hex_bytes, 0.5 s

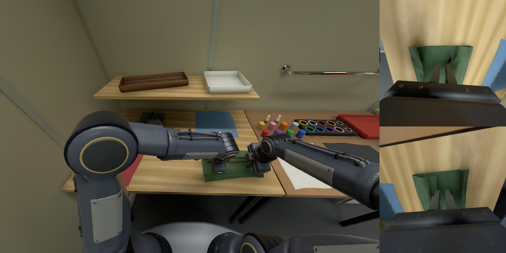R 274 525 321, 0 96 29, 0 29 -96, 13. L 111 524 318, 0 96 29, 0 -29 96, 13. Base. Head 0 42. Camera 549, 0 67 74, 100 0 0

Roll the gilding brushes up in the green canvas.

80187382461380E7FDE157FD7968269F3809801E11800800800800800
